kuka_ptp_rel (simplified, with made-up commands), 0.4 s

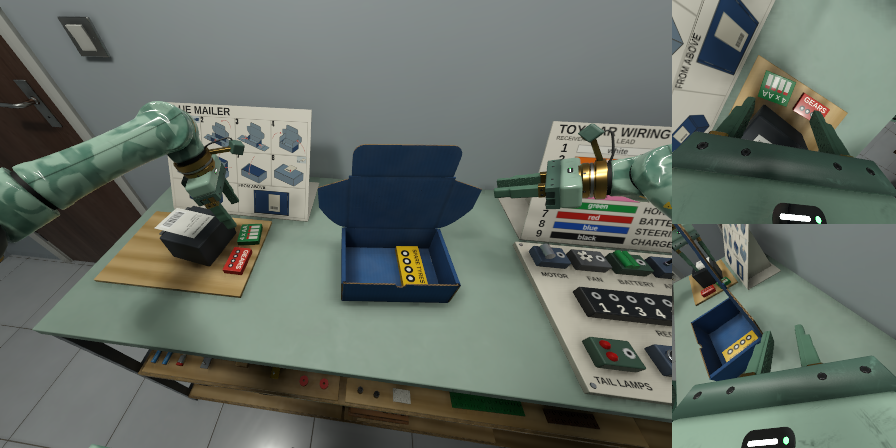R joints 73 51 -57 66 145 -74 -47, 645 -283 990, 36 79 -49, 91 -42 -1, 31. L joints 81 53 -69 85 119 -103 -8, 561 317 922, 7 -20 -98, -94 -34 0, 77. Torso joints 282. Base. Head 8 46. Camera 169 12 1319, 69 10 -72, 14 -99 0

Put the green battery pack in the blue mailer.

R: PTP_REL {A1 -0.02, A2 0.07, A3 0.00, A4 0.14, A5 -0.03, A6 0.06, A7 0.04}
L: PTP_REL {A1 0.37, A2 -2.02, A3 1.42, A4 -9.23, A5 2.61, A6 -4.22, A7 -13.02}
